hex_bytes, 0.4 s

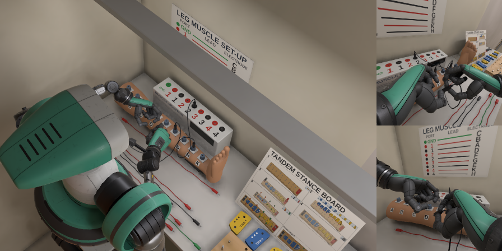R -65 1420 984, -28 65 71, 68 -39 62, 1, tips 18 33 107, 18 55 109, 6 45 63, -10 42 56, -22 42 51. L -75 1406 1002, 30 71 -64, -91 0 -42, 11, tips 17 -29 107, 18 -66 108, 6 -44 74, -10 -40 66, -22 -39 59. Base. Camera 2420, 5 81 58, 100 -6 0

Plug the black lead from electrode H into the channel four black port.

7489D476283A6668FBFFF81A88679A82778C78980080080080380D7FF8008008006F78E87DA89B66B85EE11800800800800800800800800800800800800800800800800800800
